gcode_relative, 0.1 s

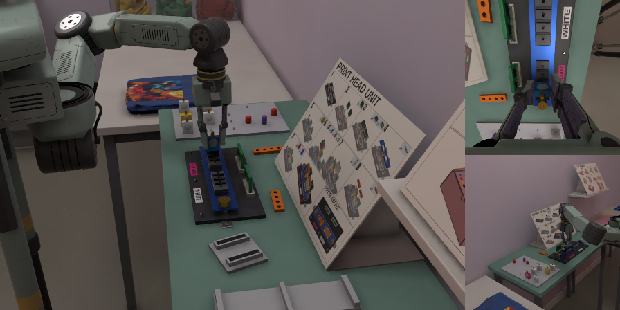R 559 63 95, 0 0 -100, -97 23 0, 29. Base. Camera 182 -994 644, 33 82 -47, 93 -38 -1

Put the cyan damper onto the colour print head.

G91 G1 X0.0 Y0.0 Z-1.7 A0.0 B0.0 C0.0 S19.9
